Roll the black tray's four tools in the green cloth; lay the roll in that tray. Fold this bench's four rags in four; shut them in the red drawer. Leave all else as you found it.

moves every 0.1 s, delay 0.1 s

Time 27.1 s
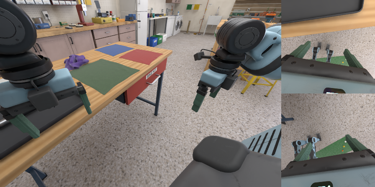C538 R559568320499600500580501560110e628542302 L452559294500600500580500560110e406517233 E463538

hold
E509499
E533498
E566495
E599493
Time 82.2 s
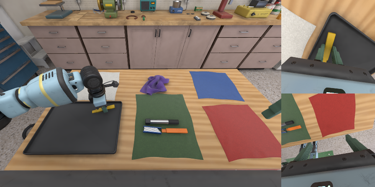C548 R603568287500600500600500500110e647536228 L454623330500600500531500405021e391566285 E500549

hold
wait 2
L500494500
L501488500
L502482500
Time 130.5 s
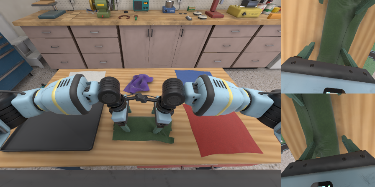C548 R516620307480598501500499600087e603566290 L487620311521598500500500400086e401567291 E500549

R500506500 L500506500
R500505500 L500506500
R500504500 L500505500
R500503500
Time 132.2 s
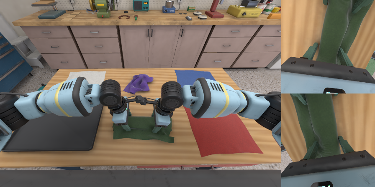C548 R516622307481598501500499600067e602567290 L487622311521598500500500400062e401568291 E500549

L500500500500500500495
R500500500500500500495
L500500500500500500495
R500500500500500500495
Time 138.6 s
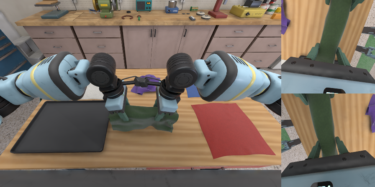C548 R516597306481598501501499600048e603554293 L487597309520598499499499400055e401556294 E500549

B501511500
B501511500
B501511500
L500499502 B502510500
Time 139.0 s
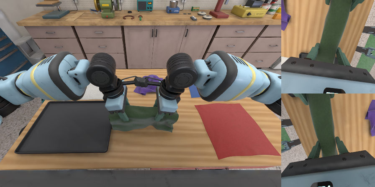C548 R516597306481598501501499600048e603554293 L487597309521598499499499400055e402556294 E500549

B502510500
B501510500
B501510499
B501509499
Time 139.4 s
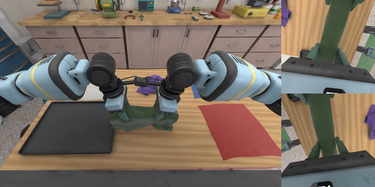C548 R516597306481598501501499600048e603554293 L487597309521598499499499400055e402556294 E500549

B501509500
B501508501
B501507500
B501507500
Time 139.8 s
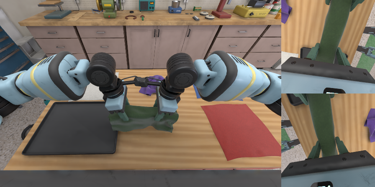C548 R516597306481598501501499600048e603554293 L487597309521598499499499400055e401556294 E500549

B501506500
B501505500
B501505500
L501499501 B500504500
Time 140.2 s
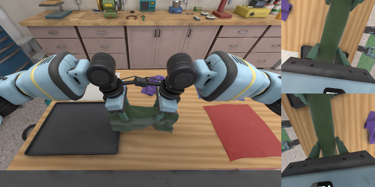C548 R516597306481598501501499600048e602554293 L487597309521598499499499400055e401556294 E500549

B500503500
hold
hold
B500501500
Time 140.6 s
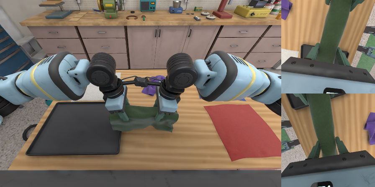C548 R516597306481598501501499600048e602554293 L487597309520598499499499400055e401556294 E500549

hold
B500502500
B500502500
B501503500
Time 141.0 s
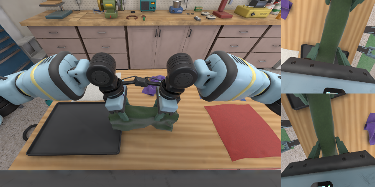C548 R516597306481598501501499600048e602554293 L487597309520598499499499400055e401556294 E500549

B501504500
B501505500
B501506500
B501507500
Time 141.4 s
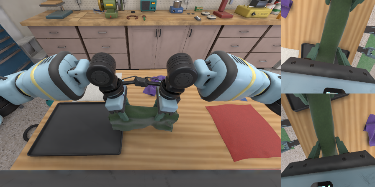C548 R516597306481598501501499600048e602554293 L487597309520598499499499400055e401556294 E500549

B500508500
B501508500
B501508500
B501509500
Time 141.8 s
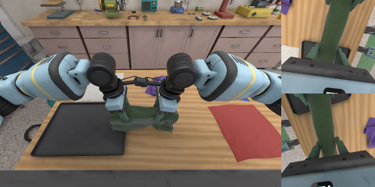C548 R516597306481598501501499600048e603554293 L487597309520598499499499400055e402556294 E500549

B501509500
B501510500
B501510500
B502511499
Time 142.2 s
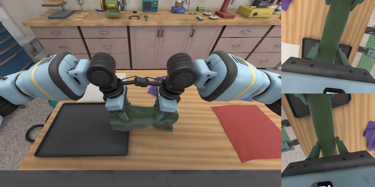C548 R516597306481598501501499600048e603554293 L487597309520598499499499400055e402556294 E500549

B502511499
B501511500
B501510501
B501511500
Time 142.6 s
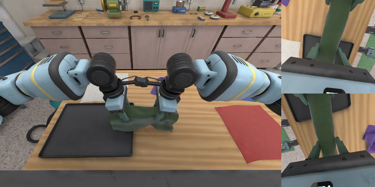C548 R516597306481598501501499600048e602554293 L487597309520598499499499400055e401556294 E500549

B502511500
B502510500
B501510500
B501510500
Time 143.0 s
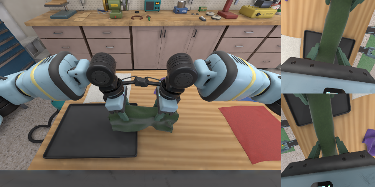C548 R516597306481598501501499600048e602554293 L487597309520598499499499400055e401556294 E500549

B501510500
B501509500
B501509500
B501508500
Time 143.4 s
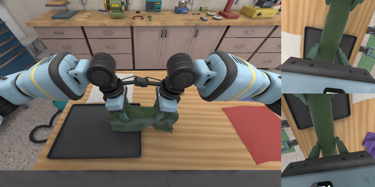C548 R516597306481598501501499600048e602554293 L487597309520598499499499400055e401556294 E500549

B501507500
B501507500
B501506500
B501505500
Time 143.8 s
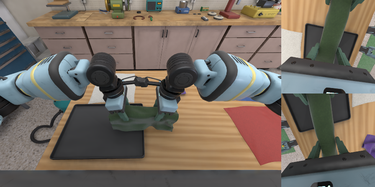C548 R516597306481598501501499600048e602554293 L487597309520598499499499400055e401556294 E500549

B501504500
B500504499
B500503499
hold
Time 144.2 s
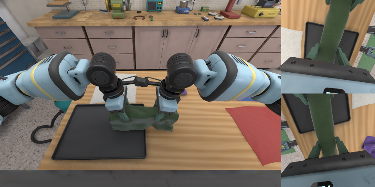C548 R516597306481598501501499600048e602554293 L487597309520598499499499400055e401556294 E500549

B500501501
hold
B500501500
B500502500
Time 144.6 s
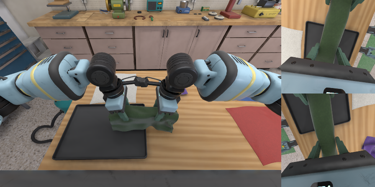C548 R516597306481598501501499600048e602554293 L487597309520598499499499400055e401556294 E500549

B501503500
B501503500
B501504500
B500505500
